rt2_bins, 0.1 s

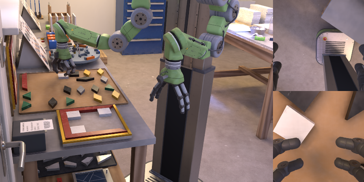R 289 -522 45, 0 1 -100, -7 100 1, 50, tips 19 -33 132, 18 33 132, -18 33 132, -18 -33 132. L 330 205 137, 0 0 -100, 0 -100 0, 126, tips 18 74 147, 18 -74 147, -18 -74 147, -18 74 147. Base. Camera 1304 841 682, -71 -59 -40, -65 76 5

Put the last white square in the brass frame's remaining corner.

0 121 118 124 128 126 134 154 128 128 128 128 128 128 128 128 128 128 128 128 128 128 128 128 128 128 0 128 128 128 128 128 128 128 128 128 128 128 128 128 128 128
